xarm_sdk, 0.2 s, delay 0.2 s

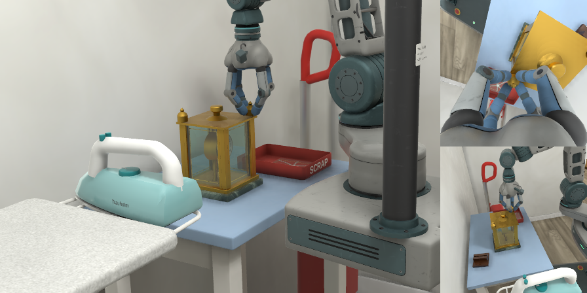R 503 -130 193, 0 0 -100, 98 -22 0, 18, tips 0 -20 157, 19 0 157, 0 18 157, -19 0 156. Base. Camera -613 1124 560, 67 -69 -26, -72 -69 -4
arm.set_servo_cartesian([503.4, -130.3, 192.6, -180.0, 0.1, 77.3])
arm.set_gripper_position(97)
arm.move_thumb(0.0, -19.6, 156.5)
arm.move_index(19.2, 0.0, 156.5)
arm.move_middle(0.0, 17.7, 157.2)
arm.move_ring(-18.6, 0.0, 156.5)
base.move(0.0, 0.0, 0.0)

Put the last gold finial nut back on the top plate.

arm.set_servo_cartesian([502.5, -131.0, 191.5, -180.0, 0.1, 24.5])
arm.set_gripper_position(20)
arm.move_thumb(0.0, -8.6, 151.3)
arm.move_index(3.0, 0.0, 148.3)
arm.move_middle(-1.0, -3.3, 146.2)
arm.move_ring(-4.6, 0.0, 149.5)
